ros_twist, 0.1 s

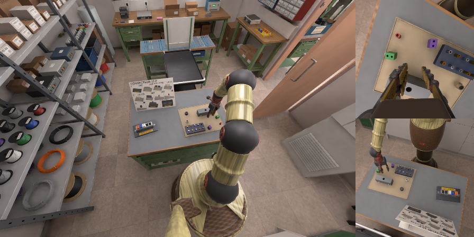R 596 -264 95, -1 1 -100, -43 90 2, 42. Base. Camera 48 172 1028, 52 -11 -85, -22 -98 0

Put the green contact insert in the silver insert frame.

twist: {linear: {x: -0.012, y: -0.206, z: -0.015}, angular: {x: 0.01, y: -0.03, z: -0.51}}
gripper: {position: 0.042}
cmd_vel: {linear: {x: 0.000, y: 0.000}, angular: {z: 0.00}}
